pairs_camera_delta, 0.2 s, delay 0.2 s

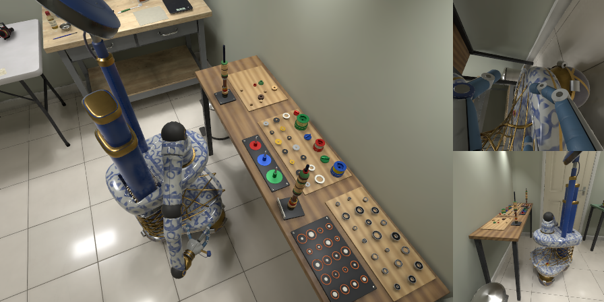R -111 431 1485, 47 -56 68, -33 60 73, 105, tips 0 -60 147, 9 5 147, -96 55 128. Base. Camera 1760, -1 -59 -81

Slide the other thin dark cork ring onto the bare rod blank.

position x=-8 y=-8 z=+3 rotation rx=-0.3 ry=+1.0 rz=-3.1 thumb thumb_x=+0 thumb_y=+0 thumb_z=+0 index index_x=+0 index_y=+0 index_z=-1 middle middle_x=-1 middle_y=+1 middle_z=-2 | base forward=+0 left=+0 turn_left=+0.0
